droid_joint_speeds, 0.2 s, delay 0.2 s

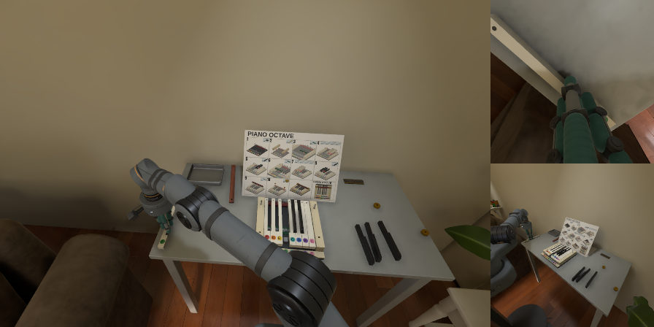R joints -32 -24 82 22 -26 89 29, 491 524 27, 1 3 -100, 1 -100 -3, 21. Torso joints 739. Base. Camera 24 176 801, 74 6 -67, 8 -100 0

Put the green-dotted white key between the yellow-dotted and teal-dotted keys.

[0.02, -0.03, -0.15, 0.07, -0.04, 0.10, -0.03, 0.89, 0.000, 0.000, 0.000, 0.00]
